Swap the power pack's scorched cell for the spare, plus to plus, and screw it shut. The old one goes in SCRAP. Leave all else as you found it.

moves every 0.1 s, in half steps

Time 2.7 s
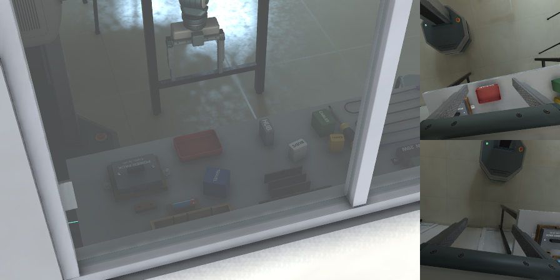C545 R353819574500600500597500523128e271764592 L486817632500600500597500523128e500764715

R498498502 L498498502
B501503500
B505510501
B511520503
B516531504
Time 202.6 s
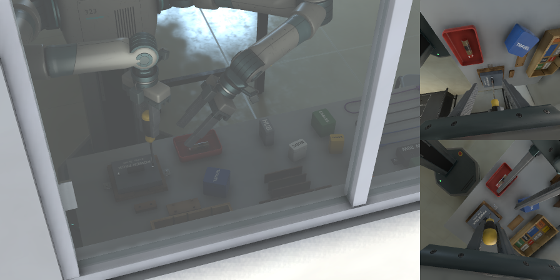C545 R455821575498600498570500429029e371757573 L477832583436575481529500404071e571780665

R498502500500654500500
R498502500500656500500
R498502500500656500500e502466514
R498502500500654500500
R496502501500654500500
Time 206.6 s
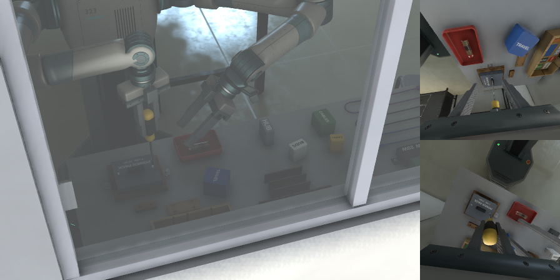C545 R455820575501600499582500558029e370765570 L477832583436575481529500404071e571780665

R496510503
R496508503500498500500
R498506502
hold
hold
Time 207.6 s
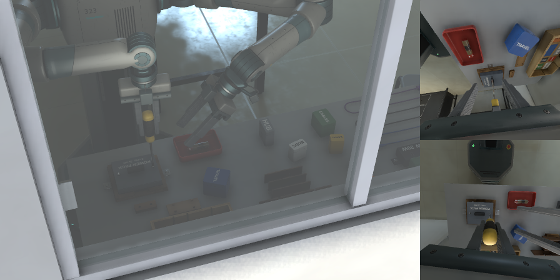C545 R455821575500600497600500507029e370759572 L477832583436575481529500404071e571780665

R498502502500652500500
R498502502500648500500
R498502502500642500500e507488505
R498502502500642500500
R498502500500644498500
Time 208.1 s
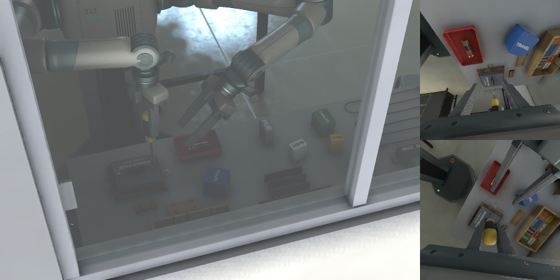C545 R456821575498600498557500418029e372753575 L477832583436575481529500404071e571780665

R498502500500650498500
R498502500500652500500e504470514
R498502500500654500500
R498502500500654500500
R496502501500654500500e503460520
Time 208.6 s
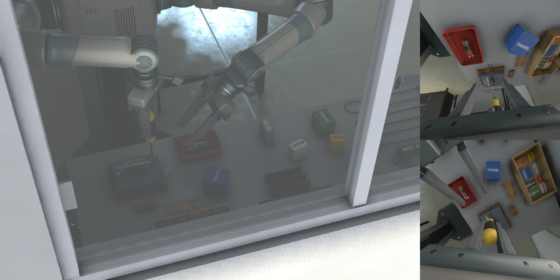C545 R456821575498600501455500411029e372746577 L477832583436575481529500404071e571780665

R496502501500654500500
R496502503500654500500
R496502503500654500500
R496502503500652500500
R496502503500652500500e513452530
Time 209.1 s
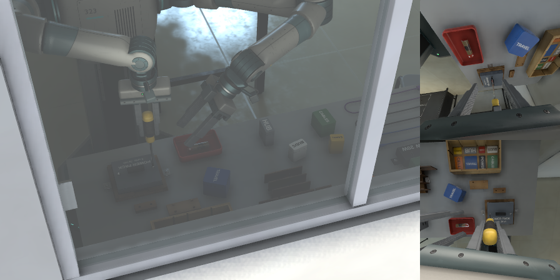C545 R455821575500600502400500499029e372737582 L477832583436575481529500404071e571780665

R496502503500652502500
R496502503500652502500
R496498503500618502500
R496490501500562500500
R496486501500488500500
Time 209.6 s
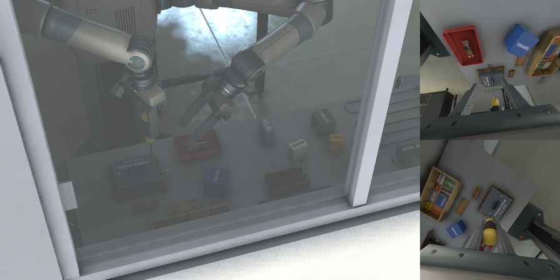C545 R455821575502600501438500579029e374727589 L478832583436575481529500404071e571780665

R498486500500422500500
R498492502500378500500
R498496502500358500500
R498498502502354500500e495554464
R498498502500352500500
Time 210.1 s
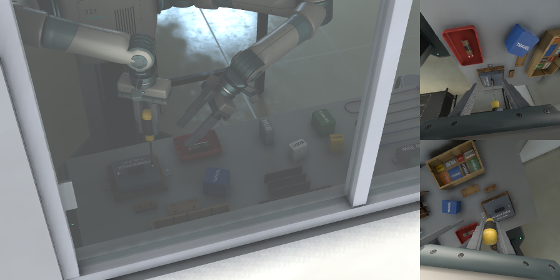C545 R455820575500600502401500514029e372735583 L477832583436575481529500404071e571780665

R496498501500350500500
R496498501500350500500
R496498501500350500500
R498498500502352500500e503544479
R498498502500350500500
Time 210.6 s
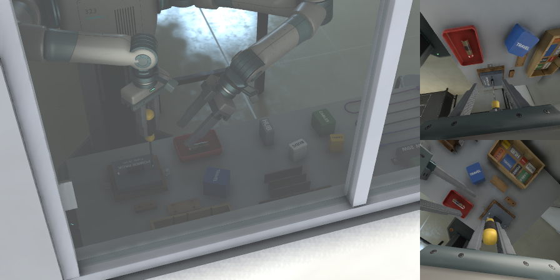C545 R455820575498600501440500420029e372745578 L477832583436575481529500404071e571780665

R498498502500350500500
R498498502500354500500
R496498503500358500500e500536486
R496498503502360500500e499524490
R498498502502356500500
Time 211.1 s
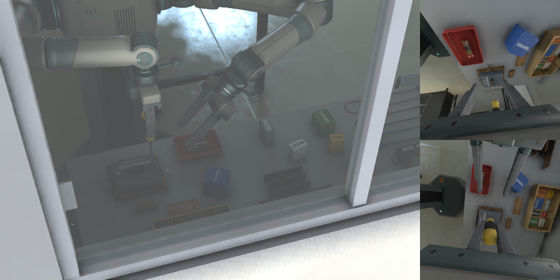C545 R455820575498600499539500408029e372752575 L477832583436575481529500404071e571780665

R498498500500354500500e499526490
R498500500500352500500
R496498501500352500500
R496498503500350500500e496538486
R496498503500350500500
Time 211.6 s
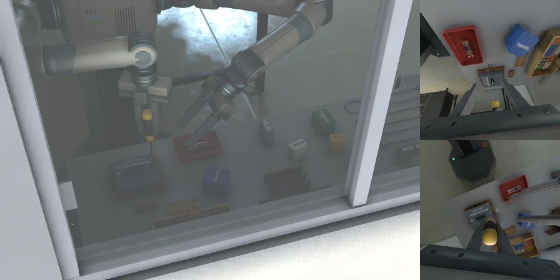C545 R455820575500600498599500488029e371758573 L477832583436575481529500404071e571780665

R498498502500350500500
R496498503500372500500e499528492
R496500503500416500500
R496504503
R496508503
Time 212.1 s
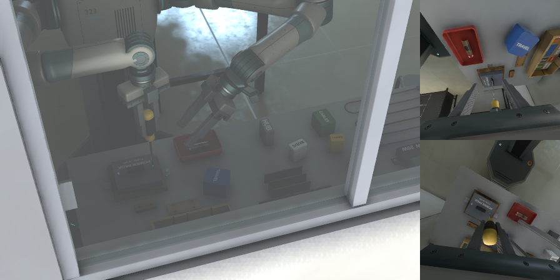C545 R455820575501600498580500560029e370763571 L477832583436575481529500404071e571780665

R496510503
hold
hold
hold
R498502502500546500500
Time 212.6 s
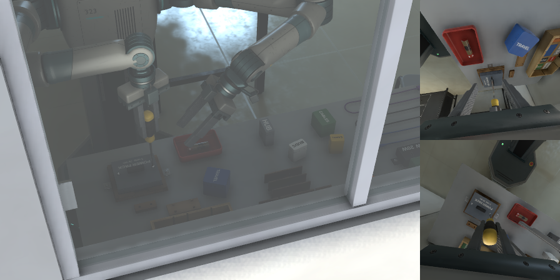C545 R455821575502600498578500563029e370763571 L477832583436575481529500404071e571780665

R499502504500592500500
R499502504500630500500e507476507
R499502504500646500500
R498502502502652500500
R498502502502652500500e508470511
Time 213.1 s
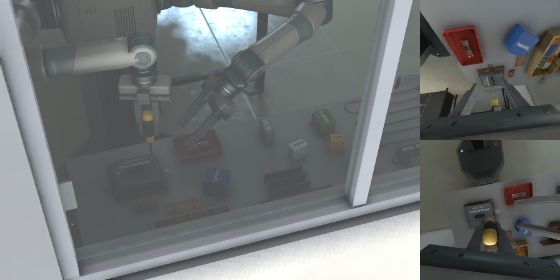C545 R455821576499600497599500486029e371758572 L477832583436575481529500404071e571780665

R498502502502654500500
R498502502500654500500
R498502502500654500500
R498502502500654500500e506468513
R498502500500654500500
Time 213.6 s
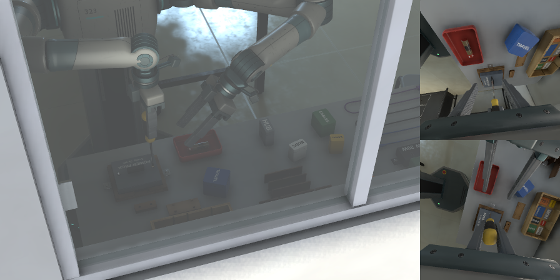C545 R455821575497600499533500406029e372751575 L477832583436575481529500404071e571780665

R498502500500654500500
R498502500500654500500
R498502500500654500500e505462518
R498502500500654500500
R498502502498654500500
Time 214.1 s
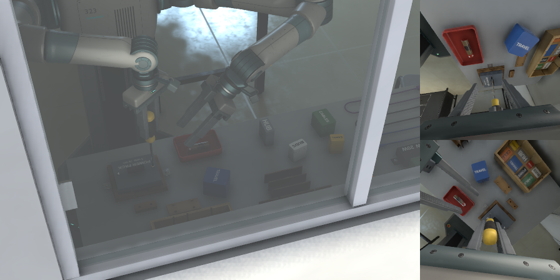C545 R455821575498600502440500420029e372743579 L477832583436575481529500404071e571780665

R496502503498654500500
R496502503498654500500e506454527
R496502501500654500500
R496502501500654500500
R496502501500652500500e516448538
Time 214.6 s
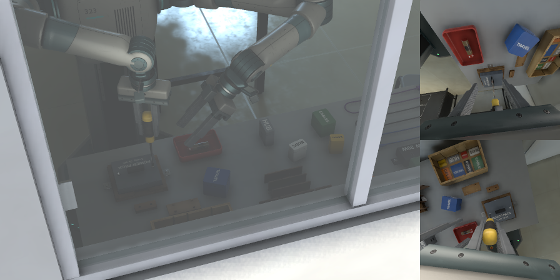C545 R455821575501600502404500527029e372733584 L477832583436575481529500404071e571780665

R496502503500646500500
R496496503500600500500
R496488503500540502500
R498486502500466502500
R498488500500408500500
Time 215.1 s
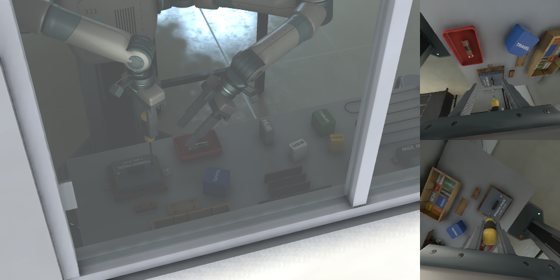C545 R455821575501600502433500575029e374727590 L478832583436575481529500404071e571780665

R498494500500372500500
R498496500500356498500
R498498500500352500500
R498498502500352500500e497552468
R496498503500352500500
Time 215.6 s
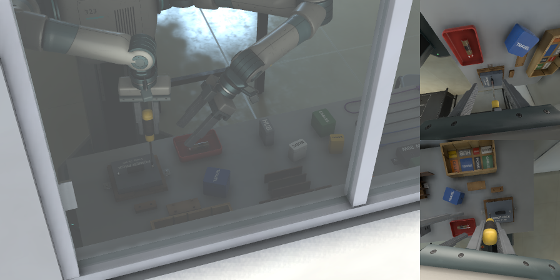C545 R455820575499600502401500487029e372737582 L477832583436575481529500404071e571780665

R496498503502350500500
R496498503502350500500e502546475
R498498500500350500500
R498498500500350500500
R498498502500350500500
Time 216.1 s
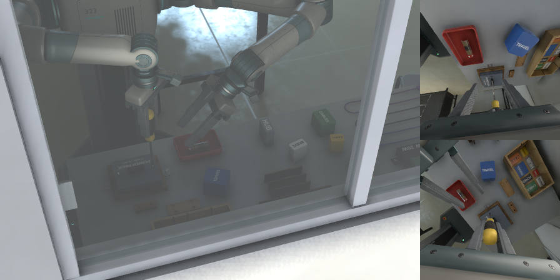C545 R455820575497600501464500407029e372746577 L477832583436575481529500404071e571780665

R498498502500352500500e500540484
R496498503500352500500
R496498503500350500500
R496498503502350500500
R498498500502350500500e498536486
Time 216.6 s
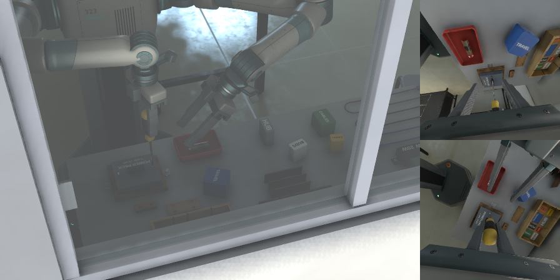C545 R455820575498600498565500424029e371754574 L477832583436575481529500404071e571780665

R498498500500350500500
R496498503500350500500
R496498503500350500500
R496498503500352500500
R498498500500356500500e499534490
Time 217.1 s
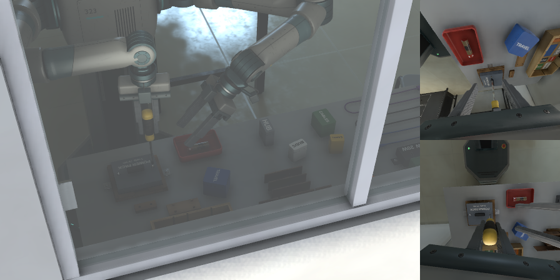C545 R455820575500600498598500520029e370761572 L477832583436575481529500404071e571780665

R498500502500394500500
R496502503500438500500
R497506505
R496510503
R496508503
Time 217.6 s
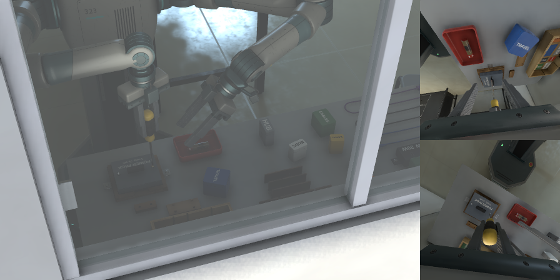C545 R455821575501600498578500563029e370764571 L477832583436575481529500404071e571780665

R496506503
hold
hold
R498502502502546500500
R498502502502592500500e505482505
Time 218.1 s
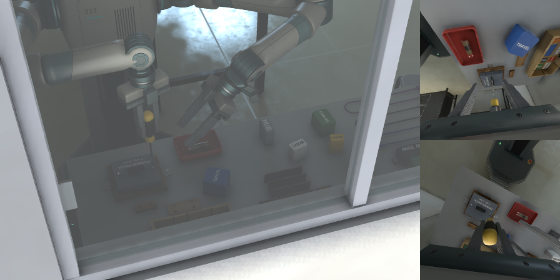C545 R455821575502600498585500553029e370764571 L477832583436575481529500404071e571780665

R499502504500630500500
R499502504500646500500
R499504504500652500500
R498504502502654500500
R498504502502654500500e508470511
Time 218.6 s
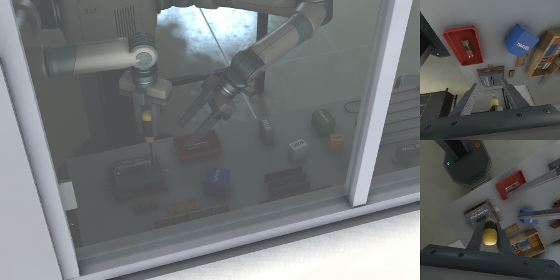C545 R455822576499600497589500455029e371758573 L477832583436575481529500404071e571780665

R498502502502654500500
R498502502500654500500
R498504502500656500500
R498502500500656500500
R498502500500656500500e504468514
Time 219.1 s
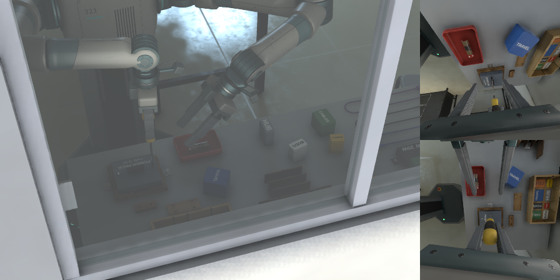C545 R455822575497600500501500400029e372751575 L477832583436575481529500404071e571780665

R498502500500654500500
R498504500500654500500
R496504503500654500500e503462518
R496504501500654500500
R496504503500654500500
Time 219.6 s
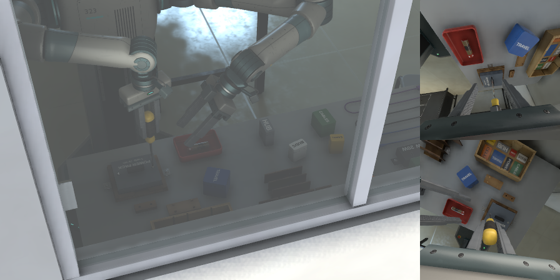C545 R455822575499600503412500452029e372743579 L477832583436575481529500404071e571780665

R496502503500654502500
R496504503500654502500
R496504503500654502500e511448533
R496504503500654502500
R496502503500648500500
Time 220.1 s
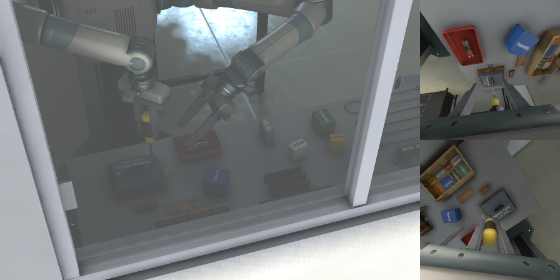C545 R455822575501600502411500546029e372733585 L477832583436575481529500404071e571780665

R496496503500604502500
R496488501500542502500
R496486503500466500500
R496488503502408500500
R498494502500372500500
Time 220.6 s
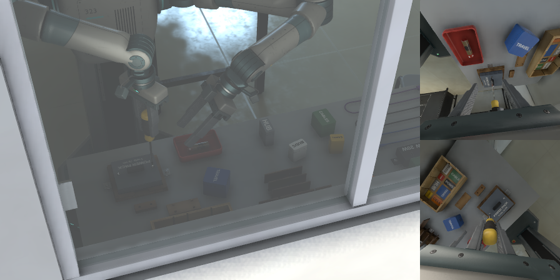C545 R455820575501600503417499556029e373730587 L477832583436575481529500404071e571780665

R498498500500358500500
R498498500500354500500
R498498500500352498500e500552470
R498498502502350498500
R498498502500350498500
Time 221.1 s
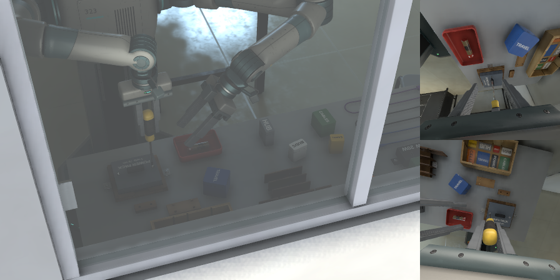C545 R455820575499600503410500456029e372741580 L477832583436575481529500404071e571780665

R498498502500350500500
R498498500500350500500e505542481
R496498503500350500500
R496498503500350500500
R496498503500352500500
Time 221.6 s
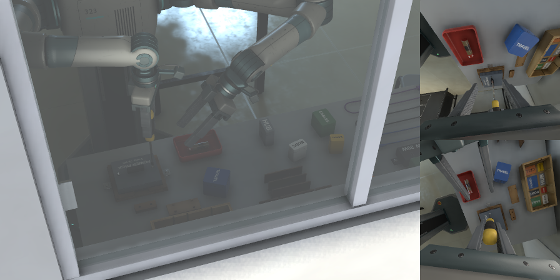C545 R455820575497600500496500400029e372749576 L477832583436575481529500404071e571780665

R498498502500352500500e502538486
R498498500502352500500
R498498500500350500500
R498498500500350500500e498534488
R496498503500350500500
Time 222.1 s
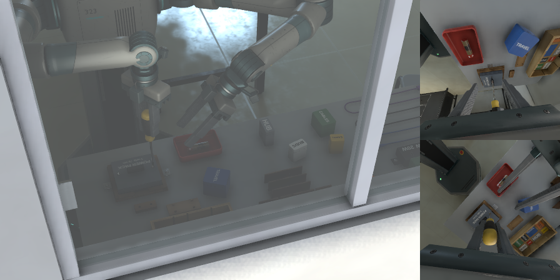C545 R455820575498600498579500439029e371757573 L477832583436575481529500404071e571780665

R496498503500350500500
R496498503500350500500
R498498502500350500500e499532490
R498498500500356500500
R496500503500394500500
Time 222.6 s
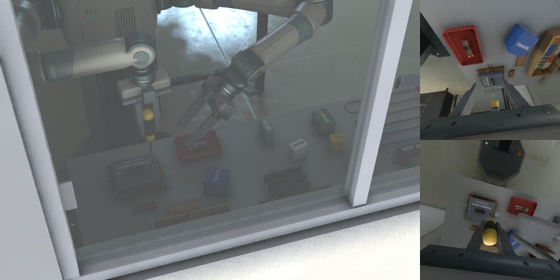C545 R455820575501600498592500540029e370763571 L477832583436575481529500404071e571780665

R496502503500440500500
R496506503
R496510503
hold
R496506503500498500500
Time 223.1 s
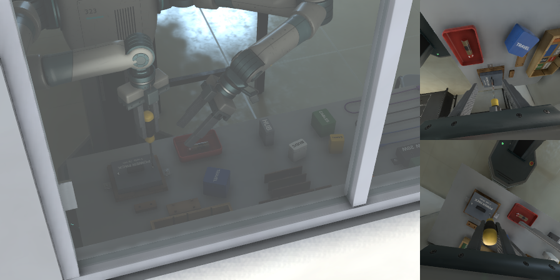C545 R455822575502600498578500562029e370765570 L477832583436575481529500404071e571780665

hold
hold
hold
R498504502502546500500
R499504504500592500500
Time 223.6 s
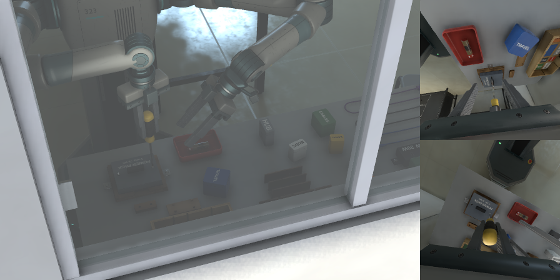C545 R455822575502600498585500553029e370765570 L477832583436575481529500404071e571780665

R499504504500628500500e507478507
R499506504500640500500
R498506502502642500500
R498504502502644500500
R498506502502644500500e507474509
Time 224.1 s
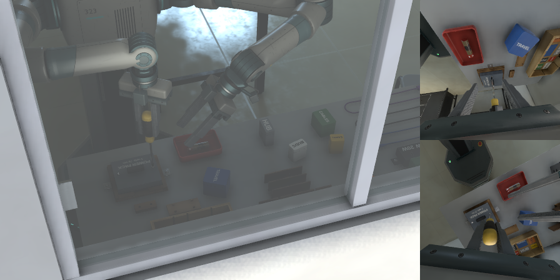C545 R455822575499600497595500469029e371760572 L477832583436575481529500404071e571780665

R498506502500646500500
R498506502500646500500
R498504502500646500500
R498506500500646498500
R498506500500644498500e501472510
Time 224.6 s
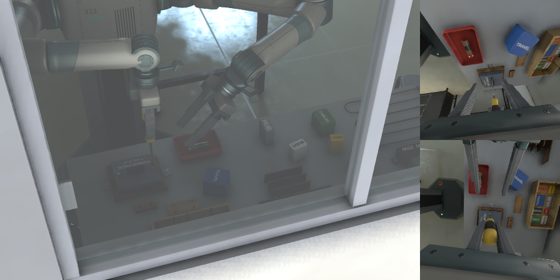C545 R455822575497600500513500401029e372754574 L477832583436575481529500404071e571780665

R498504500500644498500
R498504500500644500500
R498506500500646500500
R498506500500646500500
R496504503500646500500e501464518
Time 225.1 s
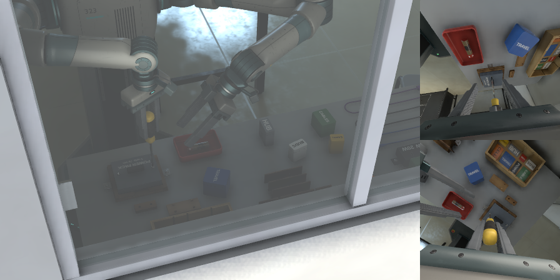C545 R455822575498600502422500438029e372747577 L477832583436575481529500404071e571780665

R496504503500644500500
R496504503500644500500
R496504503500638500500
R498504502500600502500
R498504500500556502500
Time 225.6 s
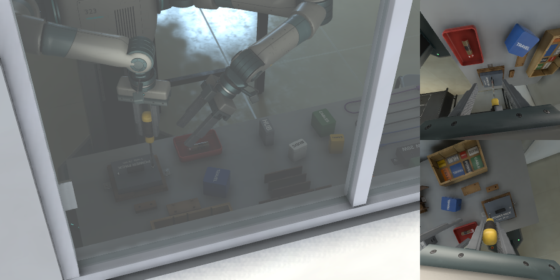C545 R455822575501600503402500522029e371738581 L477832583436575481529500404071e571780665

hold
R496504501500508500500
hold
hold
hold
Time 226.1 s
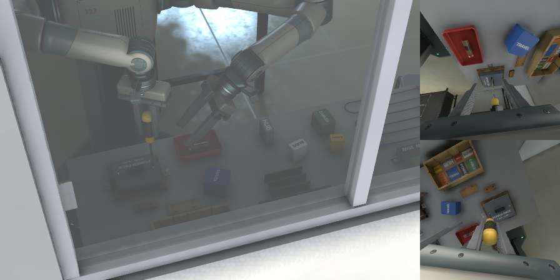C545 R455822575501600503404500527029e371738582 L477832583436575481529500404071e571780665

R496504501500542500500
R496506503500584500500
R496506503500618500500e512458527
R496506503500630502500
R496506503500634502500
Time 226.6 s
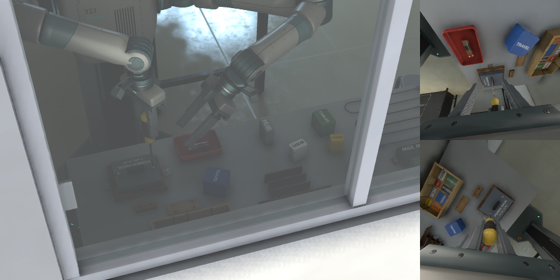C545 R455822575503600502438500579029e372731586 L477832584436575481529500404071e571780665

R496506503500628502500
R496506503500592500500
R496506501502554500500
hold
hold
